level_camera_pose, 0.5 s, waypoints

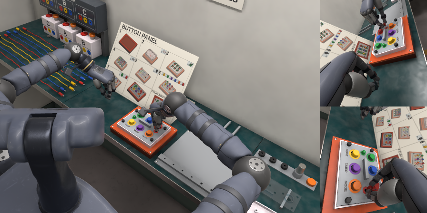R 37 798 793, 0 100 0, -36 1 93, 1, tips 16 35 125, 16 58 126, 6 44 68, -9 41 61, -21 40 55. L -165 792 946, 17 98 -5, -96 17 23, 0, tips 13 -41 123, 18 -52 126, 6 -43 68, -10 -41 61, -21 -40 55. Camera 1724, 4 66 75, 100 -6 0
R509699448500600500464501593001t500500500i500500500m500500500r500500500l500500500 L459698487517598495404517523000t500500500i500500500m500500500r500500500l500500500

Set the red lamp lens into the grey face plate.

R510700448500600500464500593000t500505498i501496499m500500502r500499501l500499502 Lt502497499i500503499r500500501
